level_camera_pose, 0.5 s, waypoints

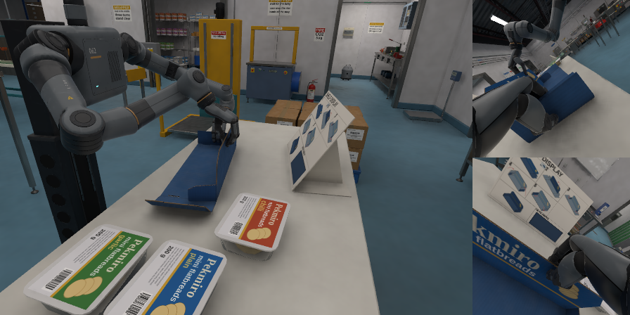R -24 334 871, 2 100 -1, 99 -2 -17, 0, tips 13 40 122, 24 53 124, 6 54 124, -13 55 121. L -78 445 1166, -6 89 -44, 12 45 89, 8, tips 16 -36 122, 25 -59 124, 6 -60 123, -14 -61 120. Base. Camera 476, 1 42 91, 100 -3 0
R494583468502600499599498483000t500500500i500500500m500500500r500500500 L480611542494589456512545589008t500500500i500500500m500500500r500500500 B500500500

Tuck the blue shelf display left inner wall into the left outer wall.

R493587468500600500599500484000t508532484i499482492m500492496r500495498 L481611540494589456512545589000t505473488i499511495m500503499r500506497
